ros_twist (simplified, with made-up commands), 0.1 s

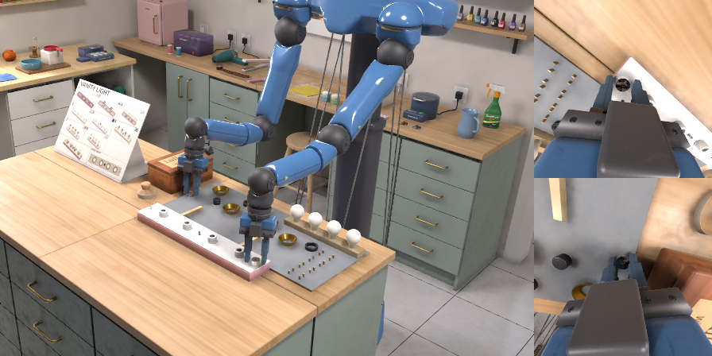R 537 -246 25, 15 6 -99, 38 -93 0, 24. L 727 223 50, 15 9 -98, 50 -87 0, 35. Base. Camera 1858 1199 999, -69 -58 -43, -66 75 4

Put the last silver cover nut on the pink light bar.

right_twist: {linear: {x: 0.040, y: 0.005, z: 0.049}, angular: {x: 0.00, y: 0.00, z: 0.00}}
right_gripper: {position: 0.000}
left_twist: {linear: {x: -0.004, y: 0.000, z: 0.061}, angular: {x: -0.07, y: 0.19, z: 0.00}}
left_gripper: {position: 0.035}
cmd_vel: {linear: {x: 0.000, y: 0.000}, angular: {z: 0.00}}
